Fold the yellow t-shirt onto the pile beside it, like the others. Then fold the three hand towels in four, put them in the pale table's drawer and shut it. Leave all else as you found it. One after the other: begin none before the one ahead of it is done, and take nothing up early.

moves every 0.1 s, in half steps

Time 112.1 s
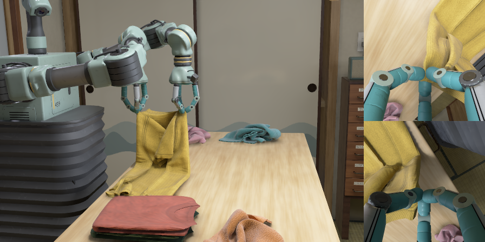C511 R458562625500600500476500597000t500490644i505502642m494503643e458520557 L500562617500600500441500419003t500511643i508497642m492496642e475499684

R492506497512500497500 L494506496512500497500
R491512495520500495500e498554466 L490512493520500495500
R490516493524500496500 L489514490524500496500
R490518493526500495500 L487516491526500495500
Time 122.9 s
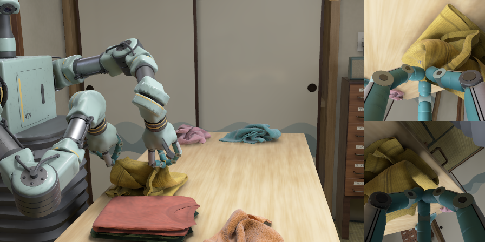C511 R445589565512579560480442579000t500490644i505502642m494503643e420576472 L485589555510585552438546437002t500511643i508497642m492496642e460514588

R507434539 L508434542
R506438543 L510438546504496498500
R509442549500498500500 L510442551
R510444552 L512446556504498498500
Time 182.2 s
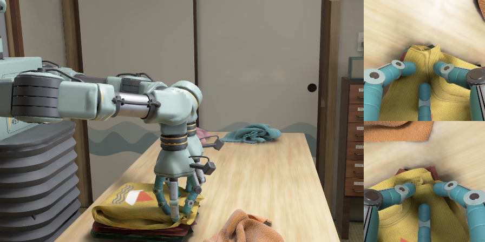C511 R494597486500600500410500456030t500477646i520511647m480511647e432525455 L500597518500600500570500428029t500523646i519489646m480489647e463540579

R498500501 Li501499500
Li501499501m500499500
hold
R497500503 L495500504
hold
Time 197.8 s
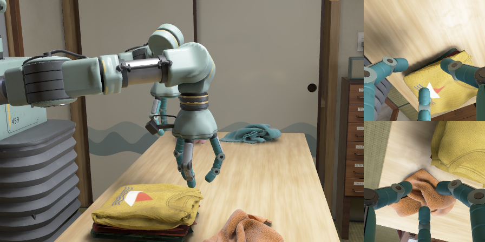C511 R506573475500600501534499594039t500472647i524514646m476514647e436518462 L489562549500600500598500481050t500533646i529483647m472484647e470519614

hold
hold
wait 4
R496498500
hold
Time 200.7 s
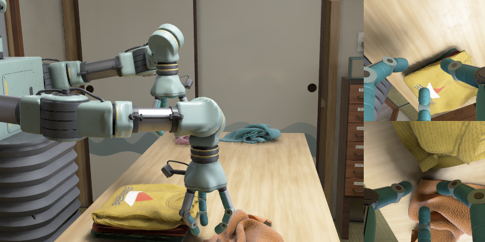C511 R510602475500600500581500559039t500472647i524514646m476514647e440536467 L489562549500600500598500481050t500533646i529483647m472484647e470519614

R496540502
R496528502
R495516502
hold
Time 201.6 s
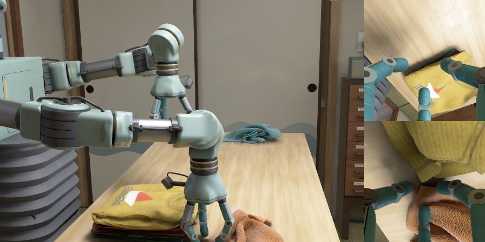C511 R511608475502600499581499559039t500472647i524514646m476514647e440540467 L489562549500600500598500481050t500533646i529483647m472484647e470519614

hold
R495502502497500493500
hold
R498498501
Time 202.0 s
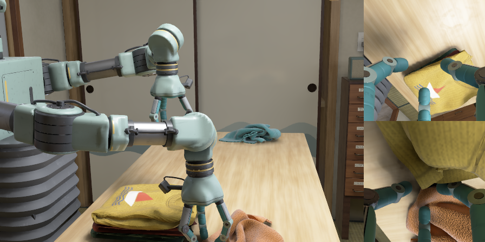C511 R510609475506600497581497559039t500472647i524514646m476514647e437541463 L489562549500600500598500481050t500533646i529483647m472484647e470519614

R498500501
R498502501
hold
R496500502m499500500
R496500502
R496502502
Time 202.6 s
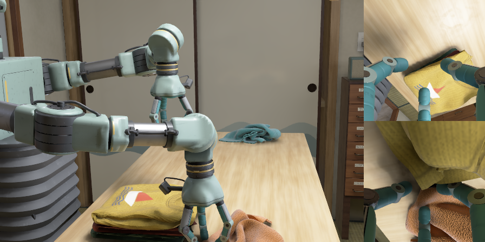C511 R511610475506600497581497559039t500472647i524514646m476514646e438542464 L489562549500600500598500481050t500533646i529483647m472484647e470519614

Rt500504499i495497499m504497499
R496502502499500498500t500503500i497498500m502499500
Rt500504499i495497498m504497499
R496500502499500498500t500510497i488493495m512493496
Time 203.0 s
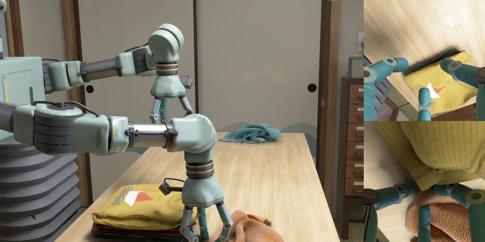C511 R511610475507600497581496559033t500476646i520512646m478513646e437542463 L489562549500600500598500481050t500533646i529483647m472484647e470519614

R496500502499500498500t500503501i498499501m503499501
Rt500502501i500500502m501500502
R496498502498500496500t500499501i501500501m500500501
R496500502t500511496i487493494m512493495
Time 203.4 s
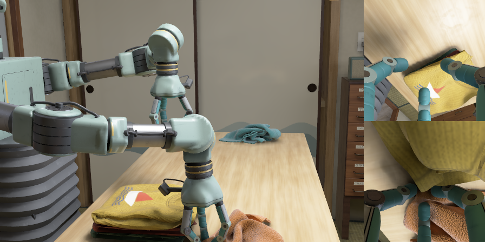C511 R511610475508600496581496559023t500480646i517510646m484509645e437542462 L489562549500600500598500481050t500533646i529483647m472484647e470519614

R496502502498500496500t500519491i477487486m521488487
Rt500520489i476486484m524486484
R496500502498500496500t500515492
R496502502498500496500i480489486m520490487
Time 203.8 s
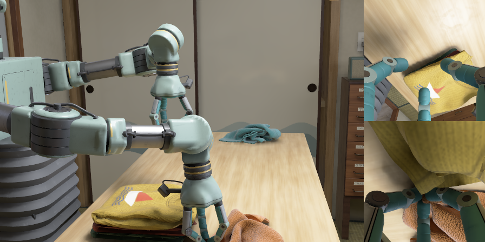C511 R511610475510599495581495559005t500489643i509505642m490504642e436543461 L489562549500600500598500481050t500533646i529483647m472484647e470519614

R496502502498500496500t500515492
Rt500515491i479488485m521489486
hold
R497502499
R497504499t500516491
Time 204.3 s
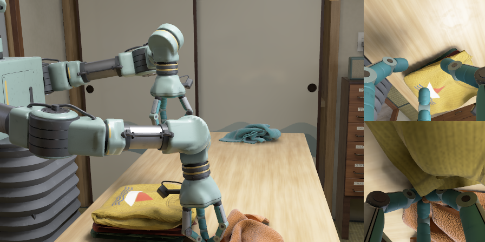C511 R511611475512599495581494559005t500489643i509505643m490504642e436543461 L489562549500600500598500481050t500533646i529483647m472484647e470519614

hold
R496502500
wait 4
R498496501 L497496503500496500500
R500488500499500498500 L498496505500492500500
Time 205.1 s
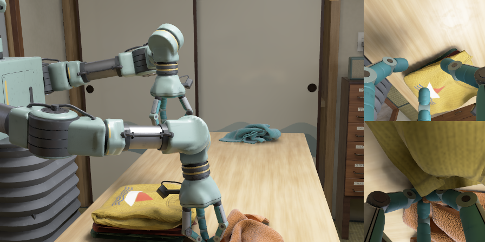C511 R511611475512599495581494559005t500489643i509505643m490504642e436543460 L489562549500600500598500481050t500533646i529483647m472484647e470519614

R500476500 L500494509500488500500
R502464499498500496500i478488484 L501492513499484498500
R504450498498500495500 L501490517497478499500
R506438499497500493500m521489485 L500488520497474499500
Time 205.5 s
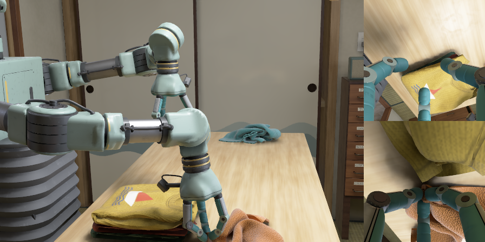C511 R512605475514599494580492559004t500489644i508505643m491504642e435540460 L490561551500600500600500491050t500533646i529483647m472484647e470519616

R509426500496500491500 L502486523498470501500
R512418503495500489500 L503484525500470500500
R516412502496500486500 L506480528500468500500
R519410503495500485500 L508478527500468500500
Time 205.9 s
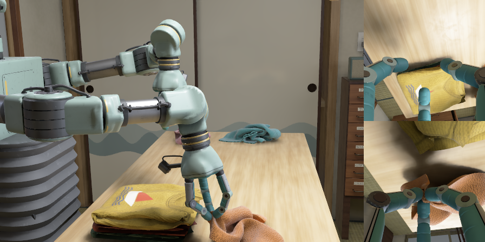C511 R514592475520598491580489559004t500489644i508505643m491504642e435534458 L491559554500600499600500509050t500533646i529483647m472484647e470519619

R521408504495500485500 L511476528500468500500
R522408505495500485500 L512476527500468500500
R523408507496500486500 L515474528500468500500
R521408508496500486500 L515474528500468500500
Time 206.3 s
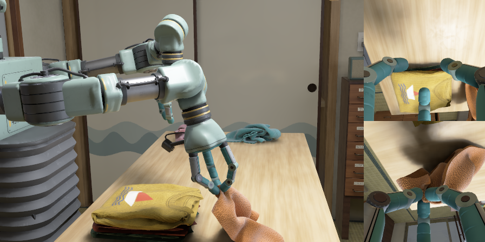C511 R519578475528595489579484560004t500489643i508505643m491504642e435526458 L493555559500600499596500527050t500533646i529483647m472484647e469517622

R518408510495500485500 L515472528500470500500
R513406509495500485500 L515474528500470500500
R509408511496498486500 L514472531500474500500
R508408512499498487500 L514472531500478500500e493478514
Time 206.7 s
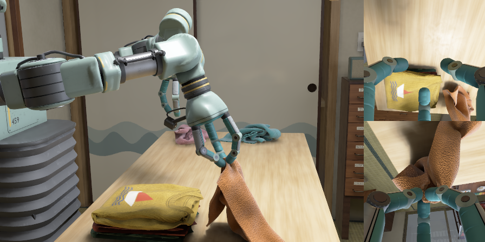C511 R522563476536593487577479560004t500489643i508505643m491504642e434519460 L496551563500600499590500543050t500533646i529483647m472484647e469514625

R505408515499496487500 L513472534500482500500e493476514
R505406515499496487500 L515472533500482500500e492476512
R503408516499496487500 L516472535500482500500
R504408518499496487500 L514470535500482500500
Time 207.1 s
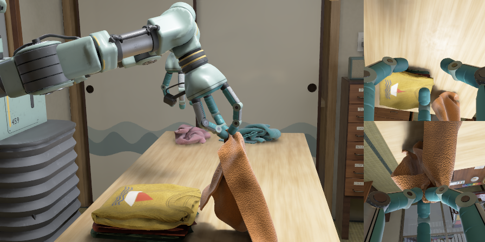C511 R523548479542590487574474562004t500489643i508505643m491504643e434511461 L499547569500600499586500552050t500533646i529483647m472484647e467510628

R504408518501498487500 L514472535500482500500
R503408521501496487500 L514470535500482500500
R503408521501496487500 L516470535500482500500
R503408521499496487500 L516470535500482500500
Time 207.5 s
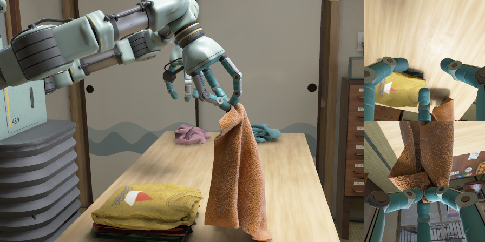C511 R524533482549586488570469564004t500489643i508505643m491504643e433504463 L502542574500600499580501560050t500533646i529483647m472484647e466507630

R502414519500498489500 L515472533500484500500
R501420517500498489500 L511476530500484500500
R502432514500498491500 L510478526502486499500
R500444511499498492500 L507482521502488499500
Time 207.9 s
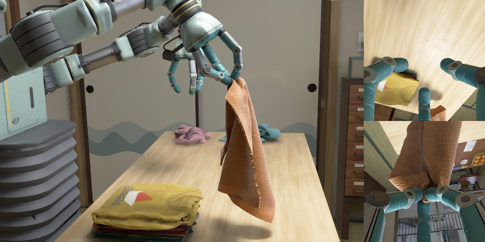C511 R525520485554583489568465565004t500489643i508505643m491504643e432498467 L505539579500600500574500567050t500533646i529483647m472484647e465504632

R500456509499498494500 L506484517502492499500
R499466507 L503488512499494498500
L501490508
hold
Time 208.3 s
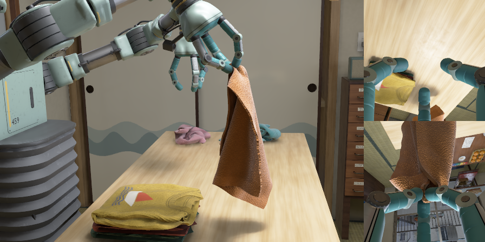C511 R526515485556582489567464565004t500489643i508505643m491504643e432495469 L506537581500600500572500570050t500533646i529483647m472484647e464503633

hold
hold
hold
L496498500
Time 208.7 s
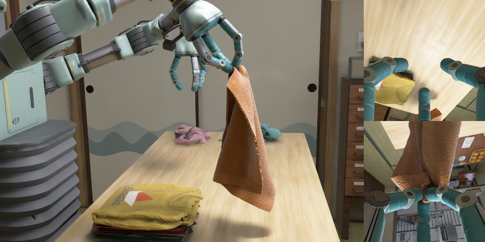C511 R526515485556582489567464565004t500489643i508505643m491504643e432495469 L506537581500600499572500570050t500533646i529483647m472484647e464502633

hold
hold
R496498500
hold
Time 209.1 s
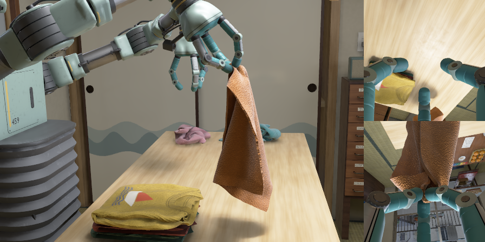C511 R526515485556582489567464565004t500489643i508505643m491504643e432495469 L506537581500600499572500570050t500533646i529483647m472484647e464503633

hold
hold
hold
hold
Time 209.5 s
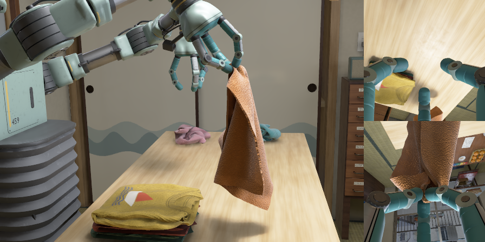C511 R526515485556582489567464565004t500489643i508505643m491504643e432495469 L506537581500600499572500570050t500533646i529483647m472484647e464503633

hold
hold
hold
hold
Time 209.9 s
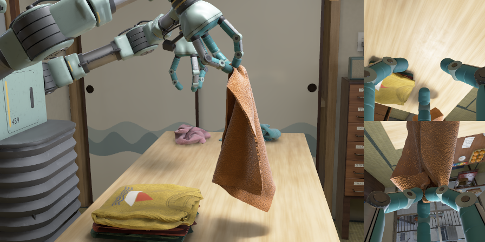C511 R526515485556582489567464565004t500489643i508505643m491504643e432495469 L506537581500600499572500570050t500533646i529483647m472484647e464503633

hold
hold
hold
hold
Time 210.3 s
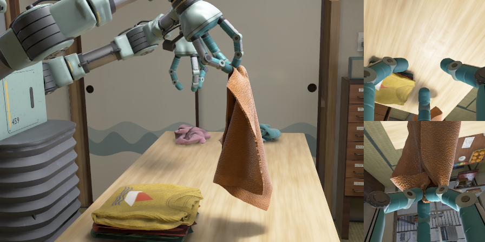C511 R526515485556582489567464565004t500489643i508505643m491504643e432495469 L506537581500600499572500570050t500533646i529483647m472484647e464503633

hold
hold
hold
hold
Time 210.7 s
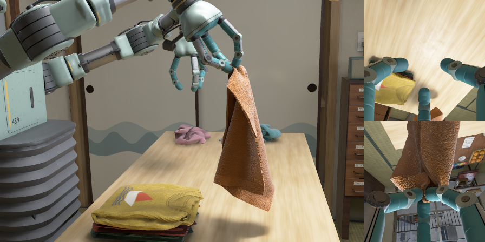C511 R526515485556582489567464565004t500489643i508505643m491504643e432495469 L506537581500600499572500570050t500533646i529483647m472484647e464503633

hold
B500506500
B500516500
B499529500
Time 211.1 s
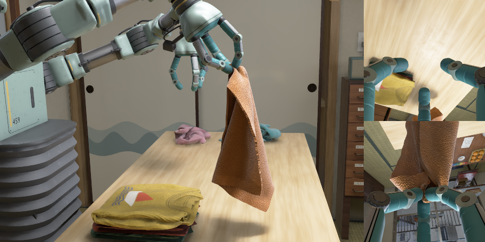C511 R526516487556582489567463565004t500489643i508505643m491504643e432495471 L506537583501600500572499570050t500533646i529483647m472484647e464503636

L499500513 B499540500
B499550500
B499558500
B498564500
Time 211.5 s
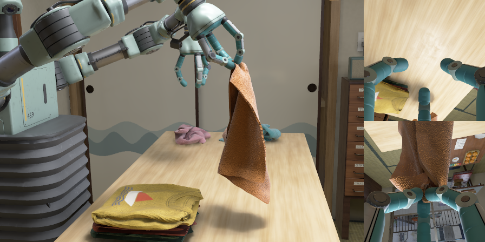C511 R530515510556582489567464565004t500489643i508505643m491504643e436495490 L510537605500600499572500570050t500533646i529483647m472484647e467503655

B498568500
B498569500
B499568500
B499565500
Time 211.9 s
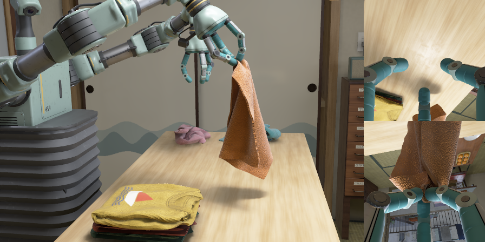C511 R534515536556582489567464565004t500489643i508505643m491504643e440495516 L514537632501600499572500570050t500533646i529483647m472484647e472503681

R497498499 B499560500
B498552500
B499542500
B499531500
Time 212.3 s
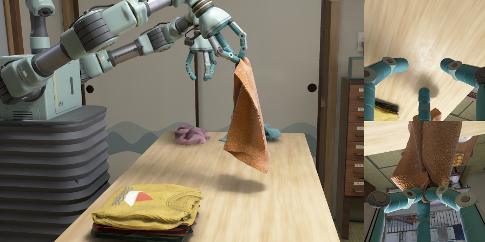C511 R538515557556582488567464565004t500489643i508505643m491504643e443495538 L518537653500600499572500570050t500533646i529483647m472484647e476503702

B500519500
hold
hold
hold
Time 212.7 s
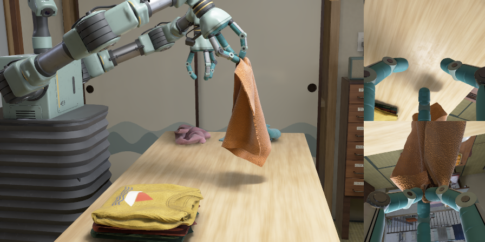C511 R539516558556582489567464565004t500489643i508505643m491504643e444495542 L518537654500600500572500570050t500533646i529483647m472484647e477502706

hold
hold
hold
hold
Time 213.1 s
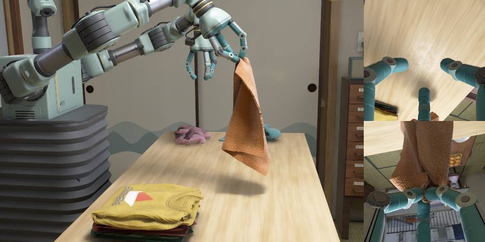C511 R538515559556582489567464565004t500489643i508505643m491504643e444495542 L518537655500600499572500570050t500533646i529483647m472484647e477503707

hold
hold
hold
hold
